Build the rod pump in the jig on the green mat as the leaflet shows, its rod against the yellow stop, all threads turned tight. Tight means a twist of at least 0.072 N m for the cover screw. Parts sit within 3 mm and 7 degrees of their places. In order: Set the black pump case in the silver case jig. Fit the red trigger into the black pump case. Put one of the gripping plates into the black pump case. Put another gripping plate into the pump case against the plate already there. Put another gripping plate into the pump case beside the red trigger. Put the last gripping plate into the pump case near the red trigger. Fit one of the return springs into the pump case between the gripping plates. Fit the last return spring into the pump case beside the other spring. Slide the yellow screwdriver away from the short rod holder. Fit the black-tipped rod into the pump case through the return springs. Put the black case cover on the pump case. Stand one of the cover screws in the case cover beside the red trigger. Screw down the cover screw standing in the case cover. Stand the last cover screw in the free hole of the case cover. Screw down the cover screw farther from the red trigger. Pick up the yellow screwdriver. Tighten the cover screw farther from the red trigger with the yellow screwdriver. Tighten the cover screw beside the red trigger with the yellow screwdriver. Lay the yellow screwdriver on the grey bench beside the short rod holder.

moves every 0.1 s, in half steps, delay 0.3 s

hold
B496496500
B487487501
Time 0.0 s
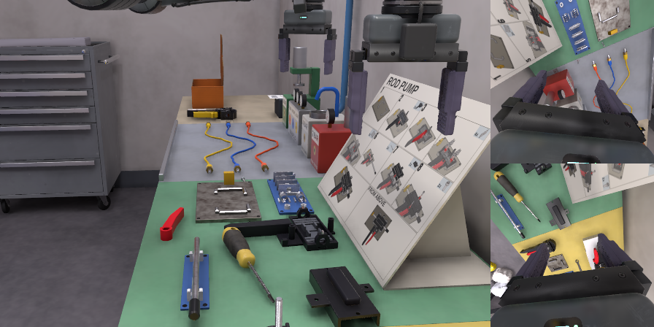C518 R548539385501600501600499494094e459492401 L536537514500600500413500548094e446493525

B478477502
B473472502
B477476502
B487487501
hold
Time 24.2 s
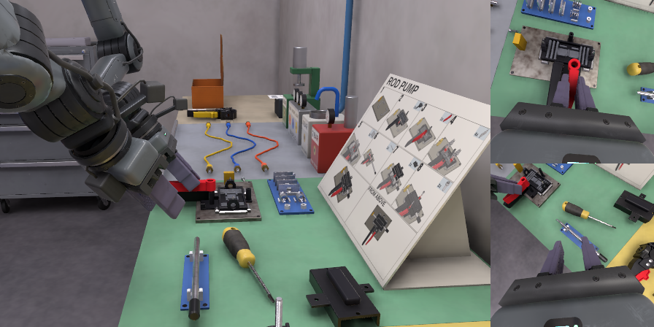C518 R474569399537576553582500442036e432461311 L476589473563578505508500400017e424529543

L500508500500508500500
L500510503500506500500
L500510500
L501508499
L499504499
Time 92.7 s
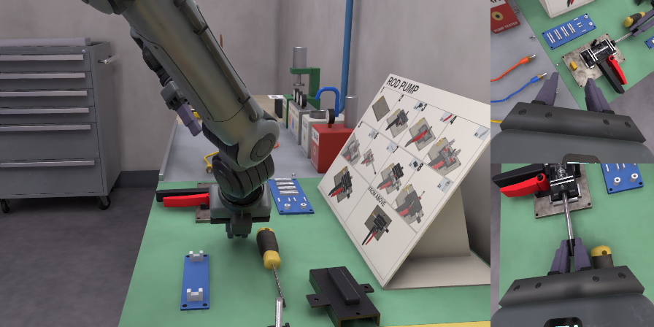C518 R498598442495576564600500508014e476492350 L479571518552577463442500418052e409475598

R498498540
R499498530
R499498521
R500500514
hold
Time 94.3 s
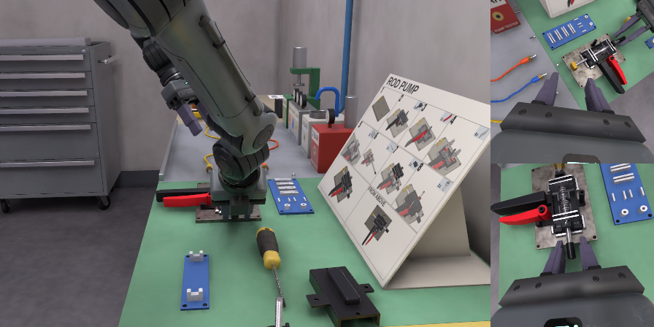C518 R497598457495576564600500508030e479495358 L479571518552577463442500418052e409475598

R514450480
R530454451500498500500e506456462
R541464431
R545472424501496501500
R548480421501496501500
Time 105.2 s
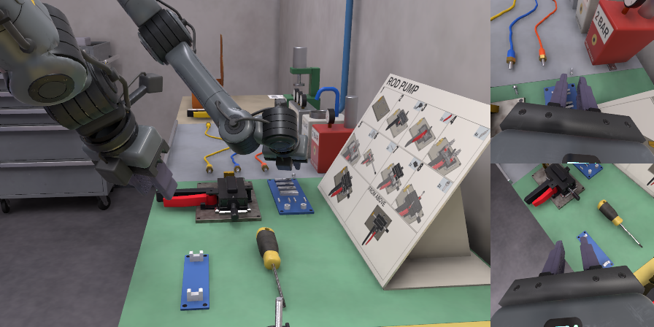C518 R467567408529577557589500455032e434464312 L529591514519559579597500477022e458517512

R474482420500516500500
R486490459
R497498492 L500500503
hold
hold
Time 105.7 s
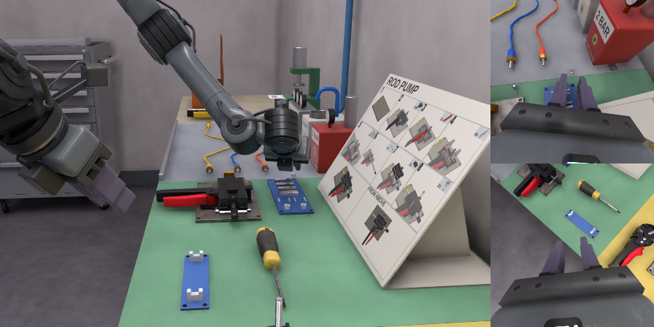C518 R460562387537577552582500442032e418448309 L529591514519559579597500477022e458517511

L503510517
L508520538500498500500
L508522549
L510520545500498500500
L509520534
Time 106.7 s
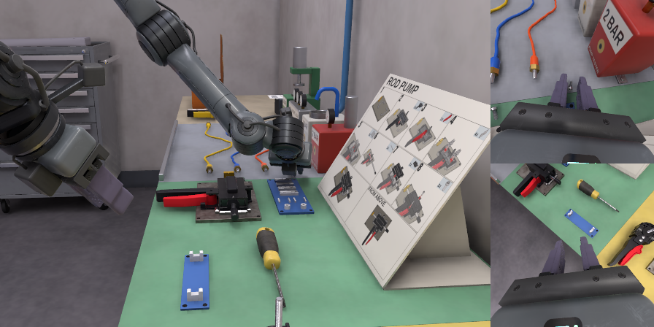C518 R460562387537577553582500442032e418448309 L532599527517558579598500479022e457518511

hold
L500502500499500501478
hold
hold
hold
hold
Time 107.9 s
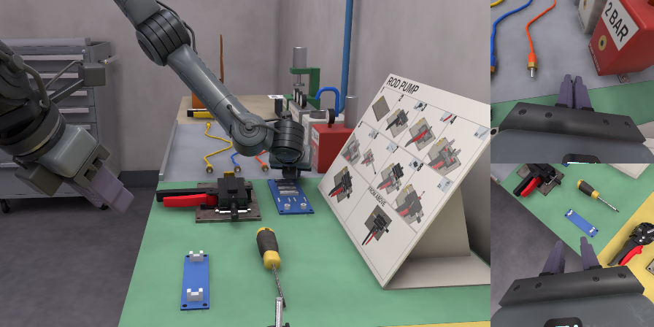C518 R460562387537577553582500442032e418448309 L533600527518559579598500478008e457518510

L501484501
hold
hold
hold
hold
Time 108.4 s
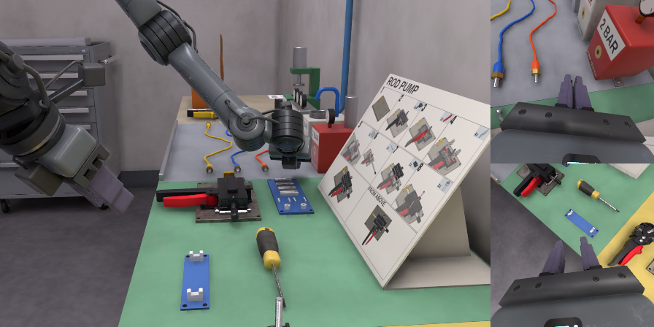C518 R460562387537577553582500442032e418448309 L532594527517559579598500478008e457518516

hold
L474488478484478502500
L449476457469458501500
L444474449463450501500
L442476451463450498500
L445482448464450494500
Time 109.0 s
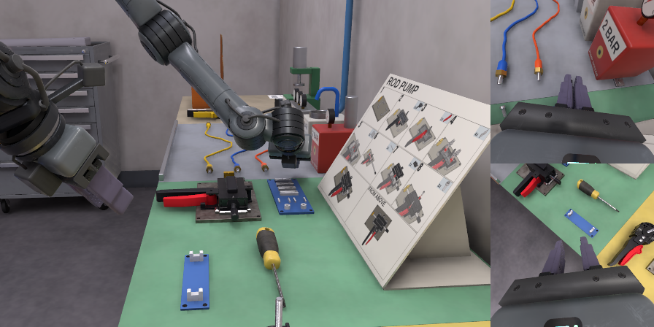C518 R460562387537577553582500442032e418448309 L528592523509565575599499489008e457518518

L445488448464450491500
L446490443464450488500e464522529
L449490446467450485500e444532530
L451490447470450482500e433536522
L453490447470450480500e425536512
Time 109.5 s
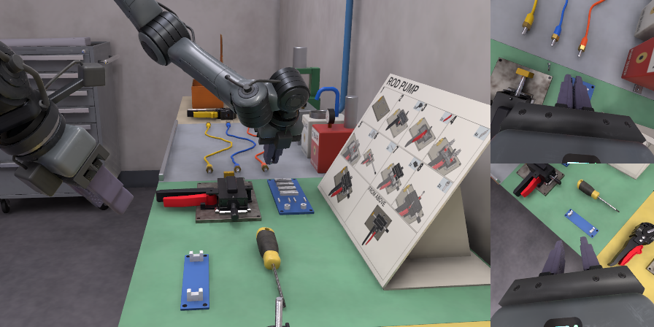C518 R460562387537577553582500442032e418448309 L513587509484588546593498536008e453521526

L456490447473450477500e421534505
L458488449477450472500e422530501
L459488450479452469500e419526498
L459488450482452469500e416522492
L461490451485452466500e415518491
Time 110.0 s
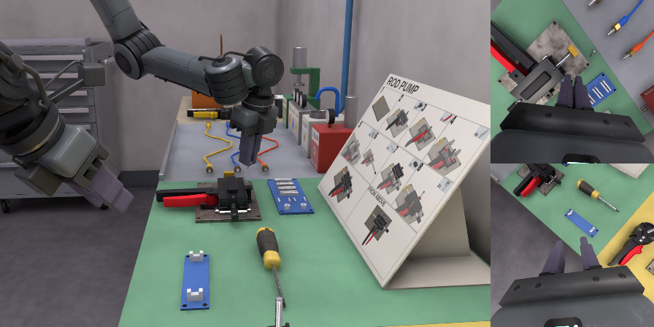C518 R460562387537577553582500442032e418448309 L500584495489599511566499575008e433530529

L461492454488452466500e416514492
L461498457492452465500e429506505
L464502457495452465500e462498525
L468506461498456468500e509494539
L472514471499464472500e543490533
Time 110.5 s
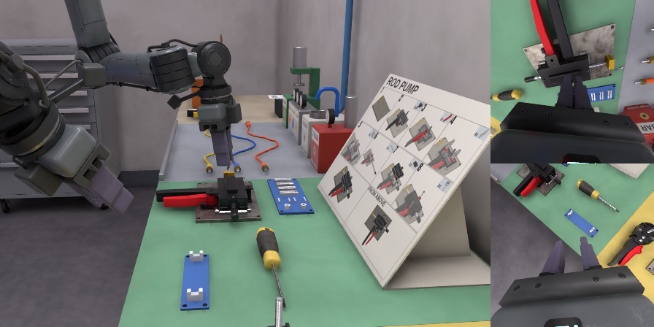C518 R460562387537577553582500443032e418448309 L489581482519598498524498597008e411534529

L486526486501478484500e512498511
L494534494e469504495
L494526497e463504495
L497512500e479502499
L501502501499500499500e492502500
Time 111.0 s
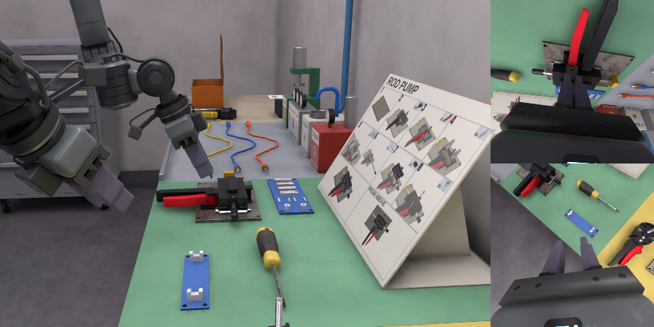C518 R460562387537577553582500442032e418448309 L482585474541591506492497600008e412533534

L503500500e497502500
hold
hold
hold
L501504499
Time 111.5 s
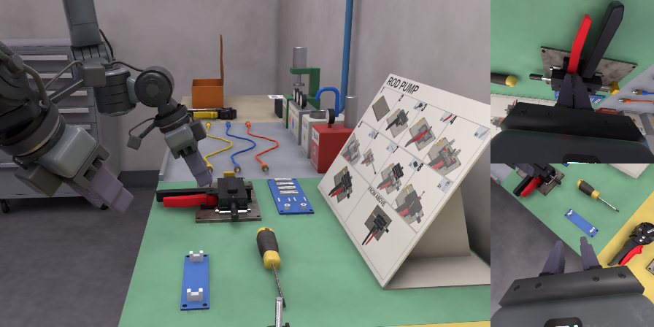C518 R460562387537577553582500442032e418448309 L481588474542591505492498600008e409534534

L501510499
L500510500
L499508499
L501506499
L501506499
hold
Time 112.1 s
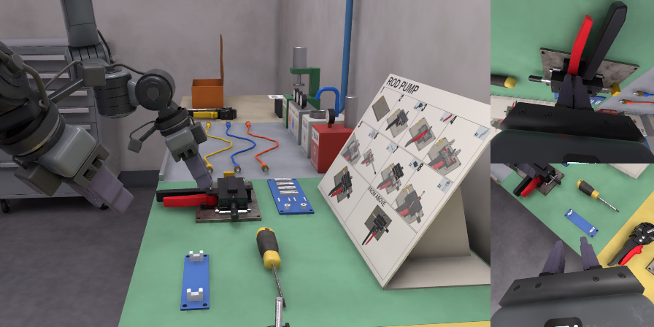C518 R460562387537577553582500442032e418448309 L482590474542591506492498600008e407534533

hold
hold
L499504499
L501504499
hold
L501504501
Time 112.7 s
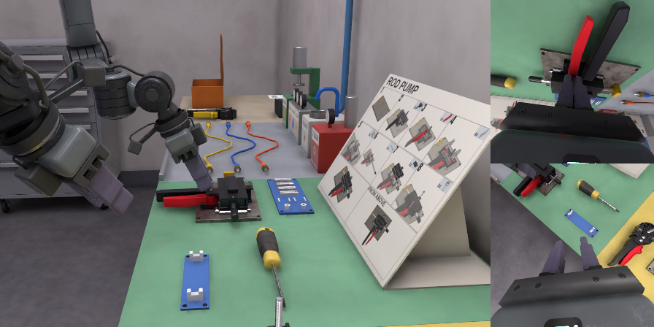C518 R460562387537577553582500442032e418448309 L482590474542590505492498600008e406534533

hold
R500500500 L500504503
L499504504501500501500
hold
L497504503
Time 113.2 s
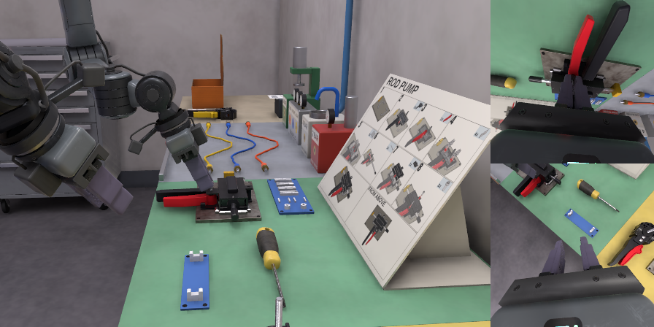C518 R460562387537577553582500442032e418448309 L482590474542591505492498600008e406534533

L496500499
L497500497
L500500497
L500500497
L500500497
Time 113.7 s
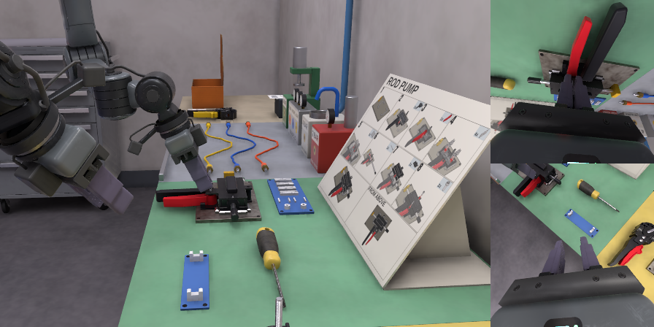C518 R460562387537577553582500442032e418448309 L482591474541591506492497600008e406534533

L501500499
hold
L501500501
hold
hold
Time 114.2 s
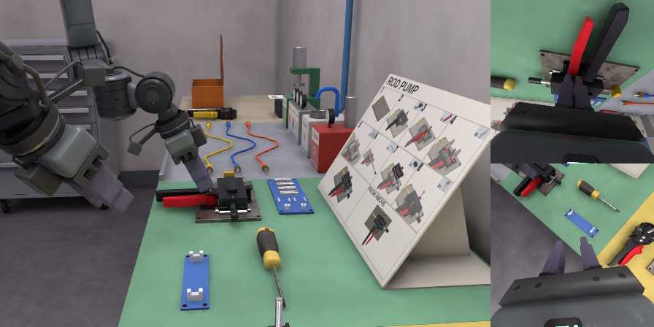C518 R460562387537577553582500442032e418448309 L482591474541591506492497600008e407534532

hold
L500506500
L500510500
L499508499
hold
hold
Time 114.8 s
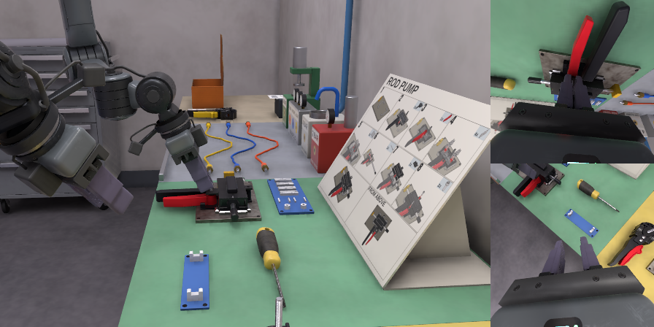C518 R460562387537577553582500442032e418448309 L482591474541591506492497600008e405534532

hold
L500502500500500500510
L500502500500500500507
hold
hold
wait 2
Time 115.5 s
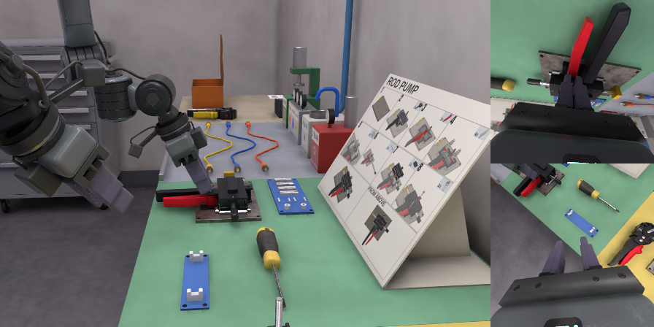C518 R460562387537577553582500442032e418448309 L482592474542591506491497600017e405534532

L503500500499500507500
L504498498496500521500
L507496498495500534500
L511494500494500541500
L510496501493500540500
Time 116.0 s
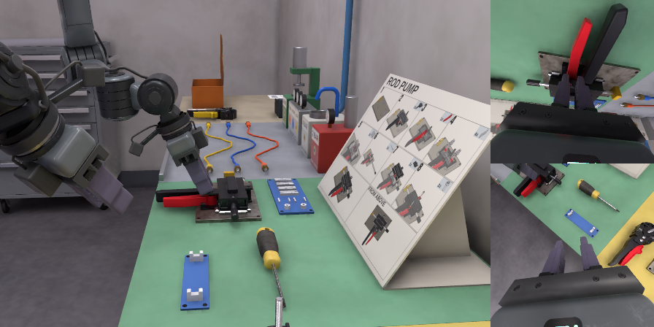C518 R460562387537577553582500442032e418448309 L482592474535594505492498600015e406534531

L506500500492500537500
L503502500494480527500
L503500500497446511500
L501500501500422503500
L499500501500416500500
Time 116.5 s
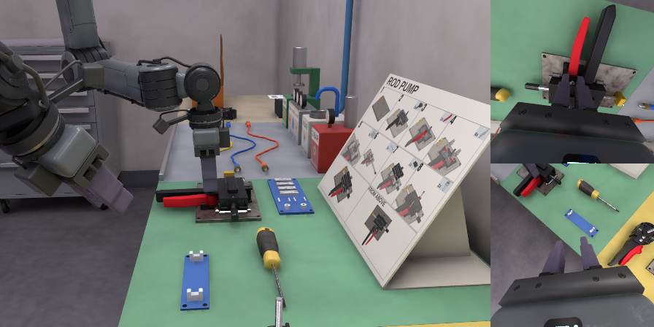C518 R460562387537577553582500442032e418448309 L484591474501600500486501599015e412535519

L499500499500436500500
L500500500500470500500
hold
hold
hold
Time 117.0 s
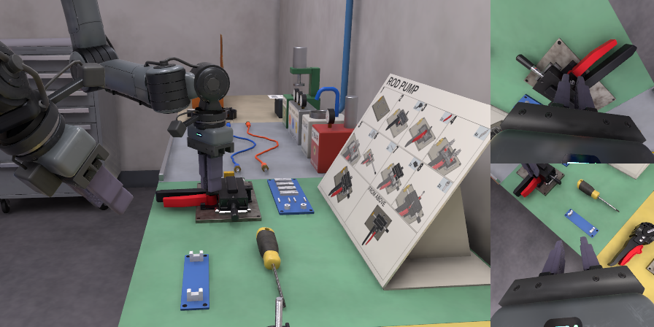C518 R460562387537577553582500442032e418448309 L484591474500600500434500575015e416535519

hold
hold
hold
L500500500500500500485
hold
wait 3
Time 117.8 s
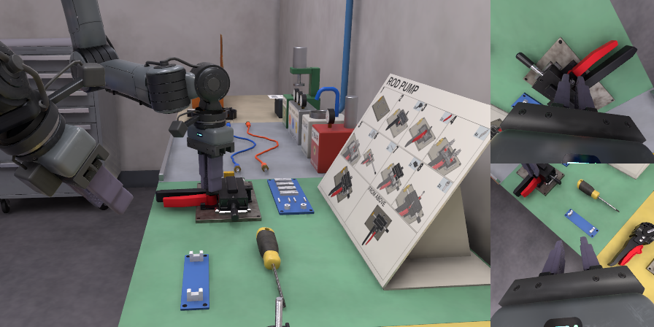C518 R460562387537577553582500442032e418448309 L484591474500600500434500575015e416535519

hold
L500500500500506500500
L500500500500544500500
L500500500500582500500
L500500500500598500500
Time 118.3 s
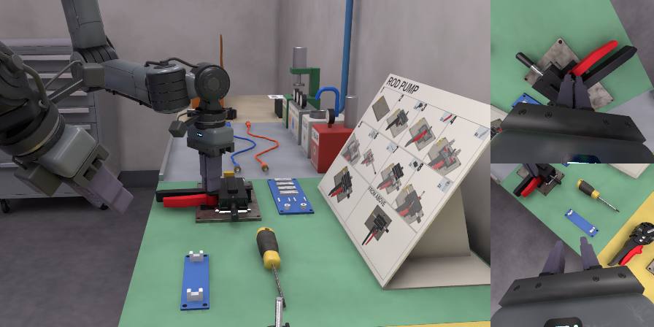C518 R460562387537577553582500442032e418448309 L484591474500600500435500576008e416535519

L500500500500602500500
L500502500500602500500
L500502500500602500500
L500502500501602499500
L500502500500602500500
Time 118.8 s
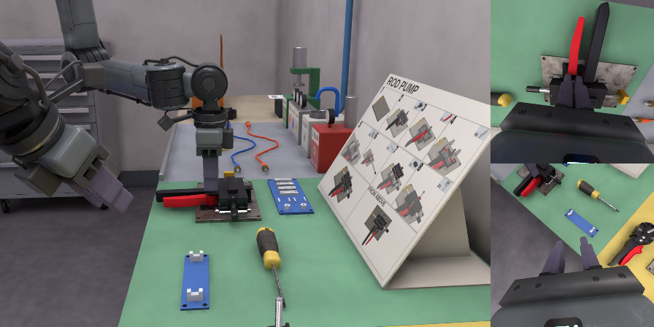C518 R460562387537577553582500442032e418448309 L484591474500600500519500598008e410535519

L500502500500602500500
L501502501500602500500
L501502501500600500500
L501502501500600500500
L501502501500602500500
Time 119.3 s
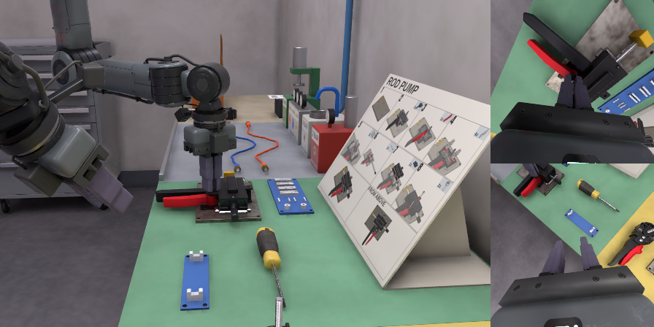C518 R460562387537577553582500442032e418448309 L484591474500600500592500539008e406535518

L501502501500602500500
L501502501500602500500
L501502501500602500500
L501502501500600500500
L501502501500600500500e501498496
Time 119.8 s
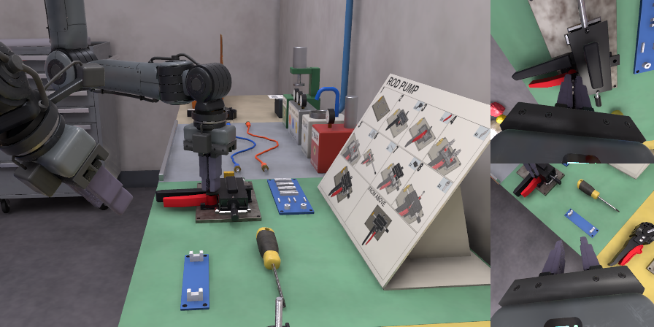C518 R460562387537577553582500442032e418448309 L484591474500600500584500445008e404535516

L503502500500602500500
L503502500500602500500
L503502500500602500500
L503502500500602500500
L503502500500602500500
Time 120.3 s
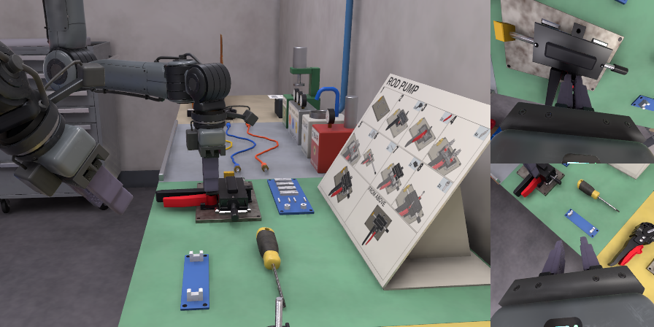C518 R460562387537577553582500442032e418448309 L484591474500600500501500400008e405535513

L503502500500602500500
L503502500500600500500e526496470
L503500500500594500500
L501500499500558500500
L501500499500520500500
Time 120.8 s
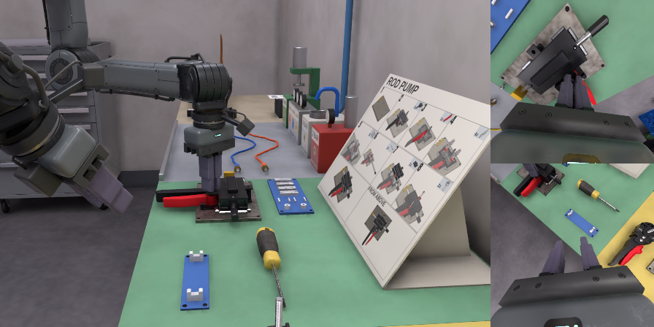C518 R460562387537577553582500442032e418448309 L484591474500600500418500443008e409535507

hold
hold
L501500499500498500510
L501500499500498500507
hold
hold
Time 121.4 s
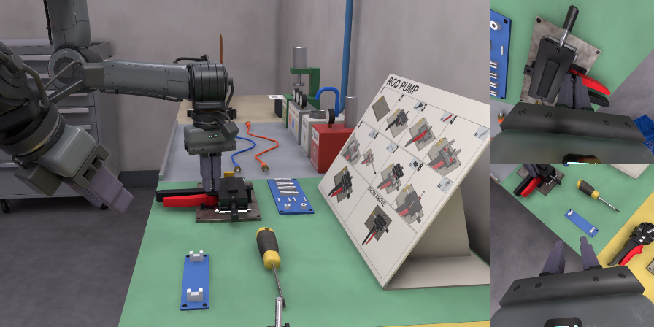C518 R460562387537577553582500442032e418448309 L484591474500600500406500467008e411534505

hold
hold
L499502501500494500500
L500502500500458500500
L500500500500418500500
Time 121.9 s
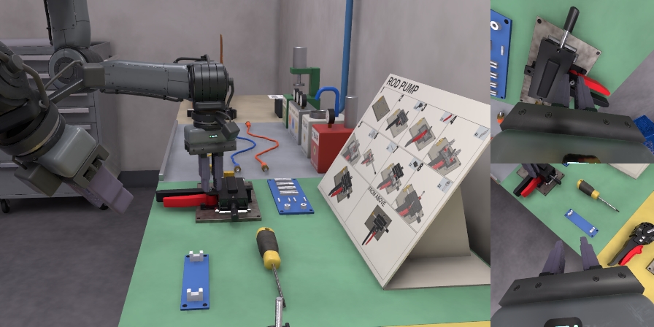C518 R460562387537577553582500442032e418448309 L484591474500600500406500466015e411534505

L499500501500400500500
L500500500499398499500
L500500500499398499500
L500498500500398500500
L500500500500398500500
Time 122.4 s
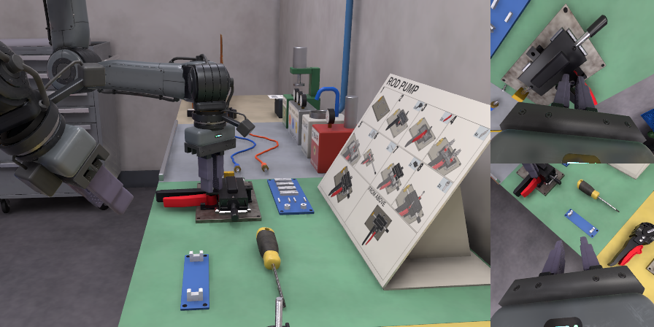C518 R460562387537577553582500442032e418448309 L484592474500600500443500418015e408535509

L500500500500400500500
L500500500500400500500
L500500500501398499500
L500500500501398499500
L501500501500398500500
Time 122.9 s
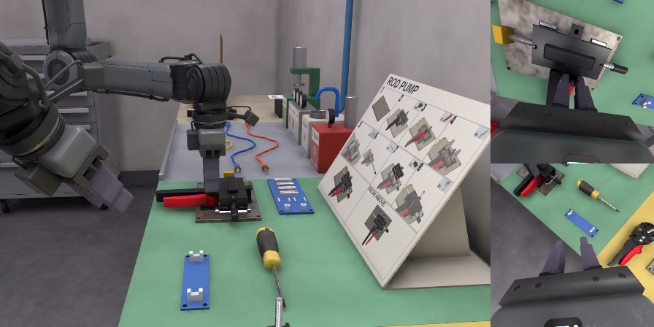C518 R460562387537577553582500442032e418448309 L484592474500600500536500407015e405535513

L500500500500398500500
L500500500500398500500
L500500500500398500500
L500500500500400500500
L500500500500400500500
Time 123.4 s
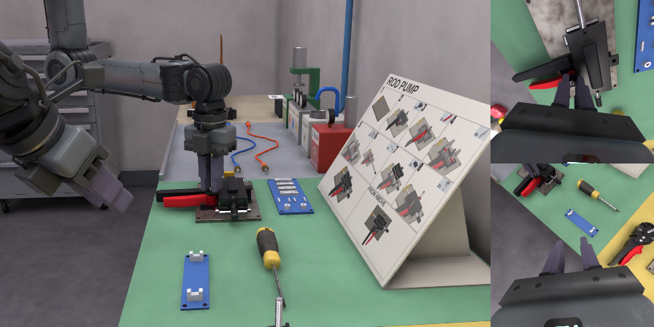C518 R460562387537577553582500442032e418448309 L484592474500600500598500479015e404535516

L500500500500398500500
L500500500500398500500
L500500500500398500500
L500500500500398500500
L500500500500398500500e523498505
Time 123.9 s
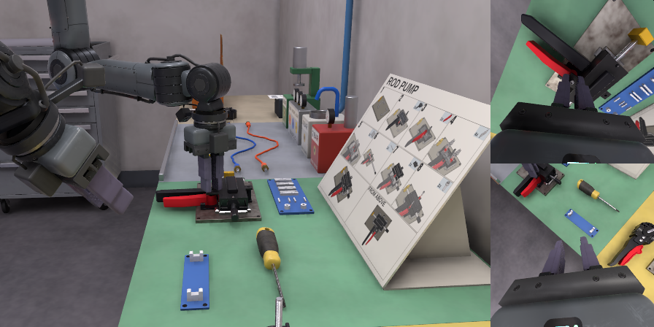C518 R460562387537577553582500442032e418448309 L484592474500600500572500569015e406535519

L500500500500398500500
L500500500500398500500
L500500500501398501500
L500500500500400500500
L503500500500400500500
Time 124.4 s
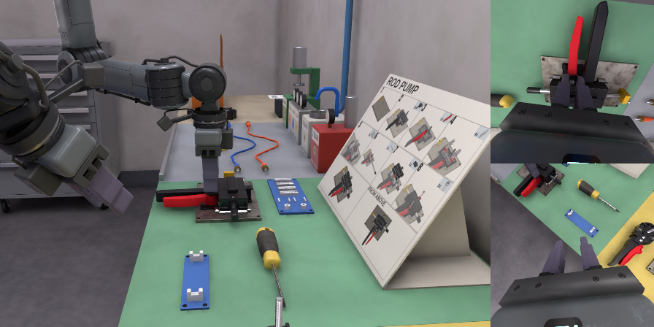C518 R460562387537577553582500442032e418448309 L484592474500600500482500598015e411535519

L500500500500398500500
L500500500500398500500e517498500
L500500500500398500500e507500498
L499500499500398500500e503500500
L500500500500398500500e500500500
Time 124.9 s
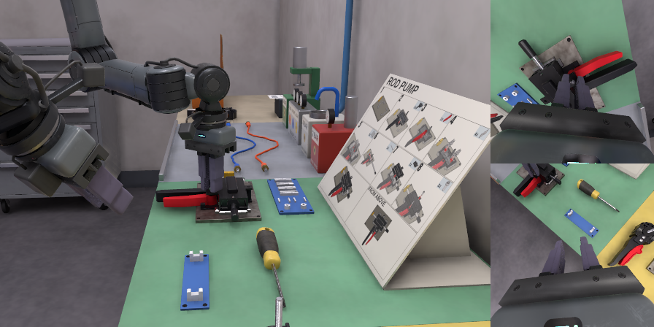C518 R460562387537577553582500442032e418448309 L484592474500600500409500540015e417534519

L500500500500398500500e499500501
L500500500500406500500
L500500500500442500500e500500500
L500500500500480500500
L499500501
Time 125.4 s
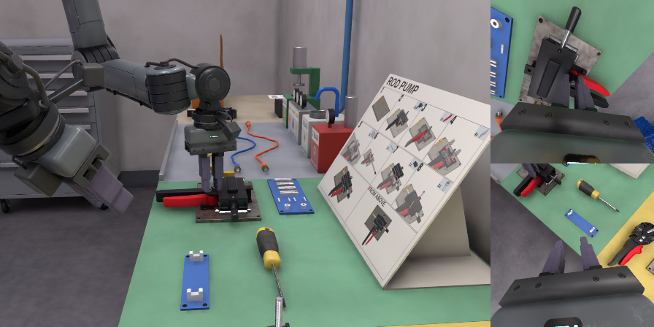C518 R460562387537577553582500442032e418448309 L484592474500600500415500447015e418534519

hold
L501500499500500500485
L500500500
hold
hold
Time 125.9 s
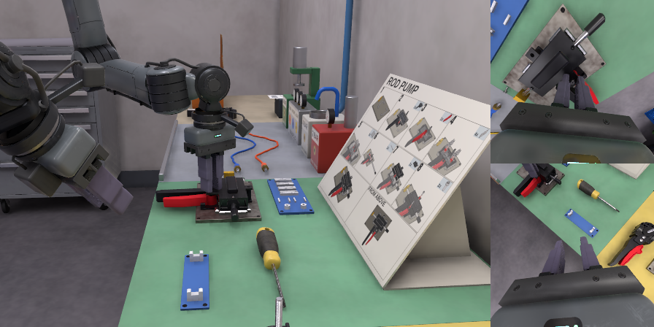C518 R460562387537577553582500442032e418448309 L484592474500600500425500433015e417534519

hold
hold
L500500500500508500500
L500500500500544500500
L500500500500582500500
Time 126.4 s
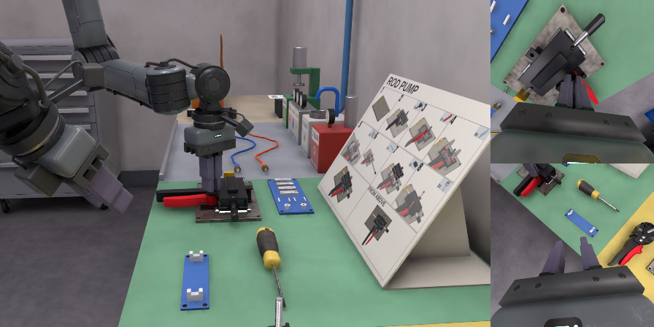C518 R460562387537577553582500442032e418448309 L484592474500600500426500433008e417534519

L500500500500598500500
L500500500500602500500
L500500500500602500500
L500500500500602500500
L500500500500602500500
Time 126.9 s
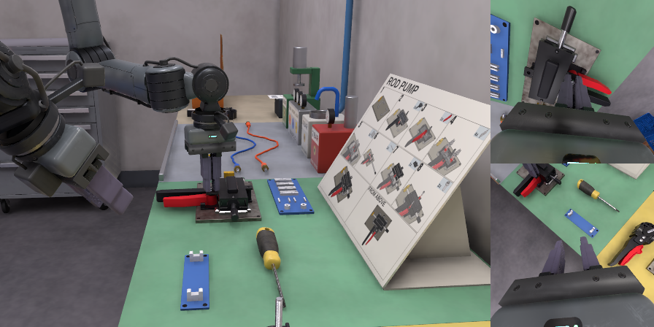C518 R460562387537577553582500442032e418448309 L484592474500600500401500489008e412535519

L500500500500602500500
L500500500500602500500
L501500499500602500500
L503500500500602500500
L503500500500600500500
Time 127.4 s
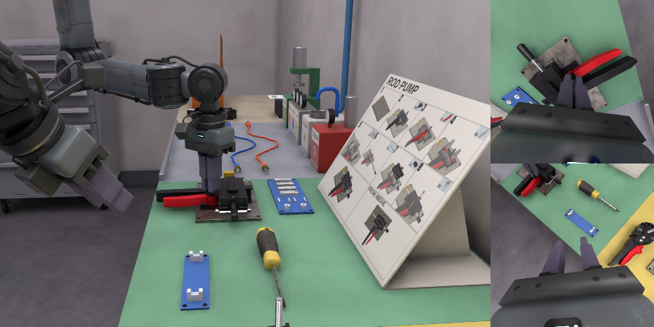C518 R460562387537577553582500442032e418448309 L484592474500600500436500577008e407535519

L503500500500600500500
L501500499500602500500
L501500499500602500500
L501500499500602500500
L501500499500602500500
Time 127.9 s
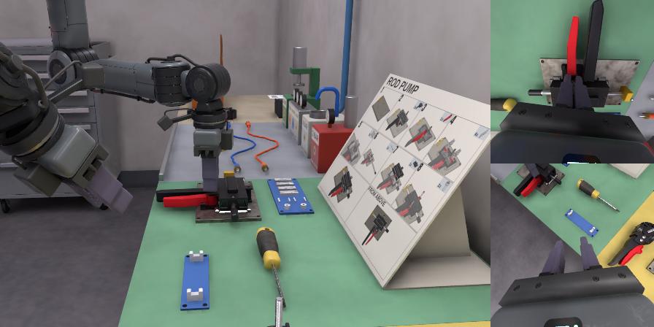C518 R460562387537577553582500442032e418448309 L484592474500600500528500596008e404535517

L501500499500602500500
L501500499500602500500
L501500499500602500500
L501500499500602500500
L501500499500602500500
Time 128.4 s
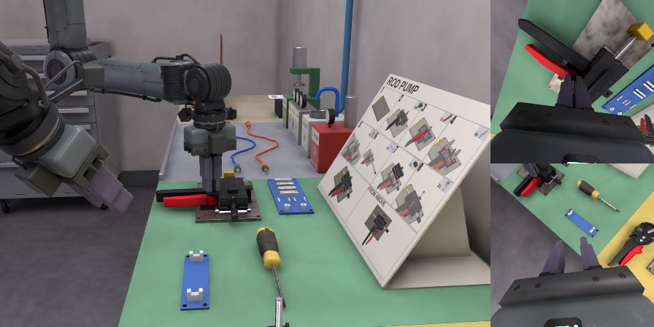C518 R460562387537577553582500442032e418448309 L484592474500600500595500530008e404535514

L501500499500602500500
L500500500500600500500
L500500500500600500500
L500500500500602500500
L501500499500602500500
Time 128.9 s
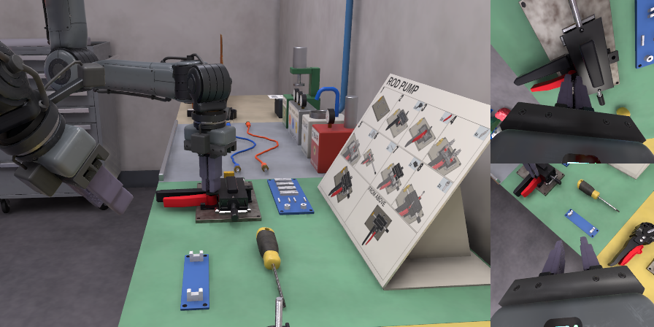C518 R460562387537577553582500442032e418448309 L484592474500600500578500437008e407535510

L503498500500602500500e512498487
L503498500500602500500e504500493
L500498500500602500500e500500497
L500498500500602500500e500500497
L500498500500602500500e501500496
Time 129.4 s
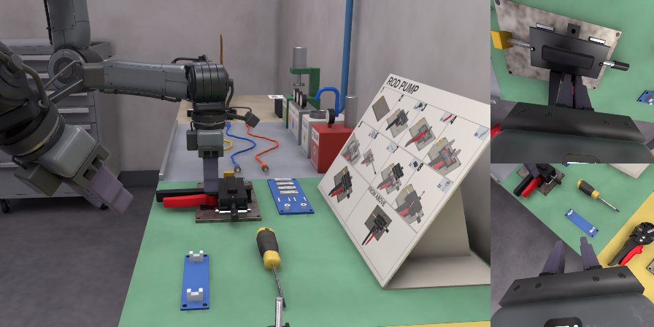C518 R460562387537577553582500442032e418448309 L484592474500600500492500400008e410534506

L503498500500602500500e504498493
L503498500500594500500
L500498500500558500500
L500498500500520500500
hold
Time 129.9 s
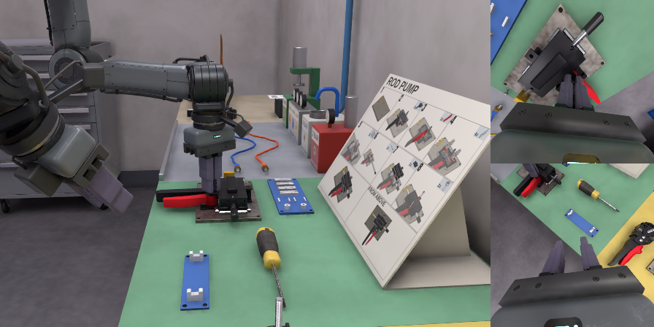C518 R460562387537577553582500442032e418448309 L484592474500600500413500451008e411534505

L501498499500500500500
L501498499500500500510
L501498499500500500507
hold
hold
L499500501500492500500
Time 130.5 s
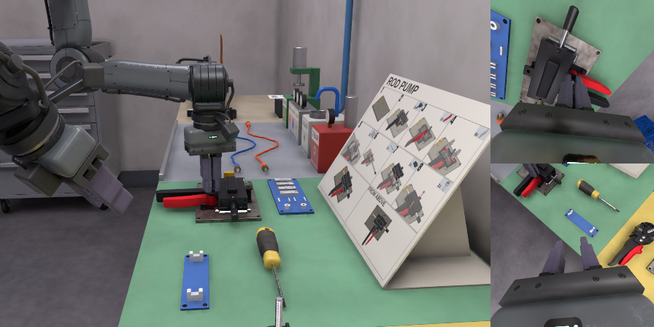C518 R460562387537577553582500442032e418448309 L484592474500600500406500467008e412534505

L499502501500456500500
L499502501500418500500
L500500500500402500500
L500500500500398500500
L500500500500398500500
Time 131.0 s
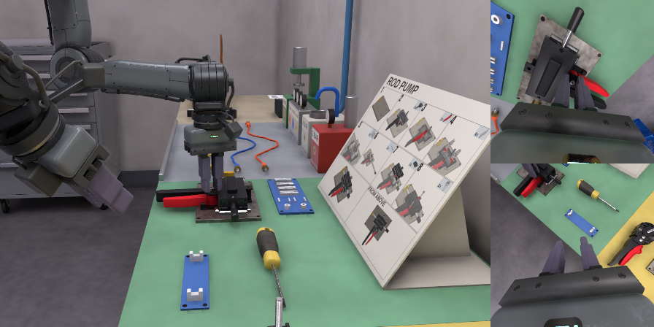C518 R460562387537577553582500442032e418448309 L484592474500600500416500446015e410534506

L499500501500398500500
L500498500500398500500
L500500500500398500500
L500500500501398499500
L500500500501400499500
